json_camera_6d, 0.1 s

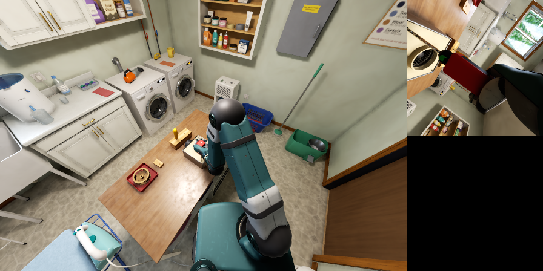R -4 26 850, 22 -63 75, -97 -14 18, 0, tips 15 41 117, 22 72 127, 5 38 102. Base. Camera 956, 0 -63 -78
{"arm": {"position": [-0.004, 0.026, 0.850], "rotation": [0.008, 0.768, 0.640, -0.974, -0.137, 0.178], "gripper": 0.000, "thumb": [0.015, 0.041, 0.117], "index": [0.022, 0.072, 0.127], "middle": [0.005, 0.038, 0.102]}, "base": [0.000, 0.000, 0.000]}

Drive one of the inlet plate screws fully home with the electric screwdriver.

{"arm": {"position": [-0.002, 0.030, 0.856], "rotation": [0.018, 0.766, 0.643, -0.974, -0.133, 0.185], "gripper": 0.000, "thumb": [0.020, 0.069, 0.102], "index": [0.021, 0.061, 0.126], "middle": [0.005, 0.034, 0.098]}, "base": [0.000, 0.000, 0.000]}
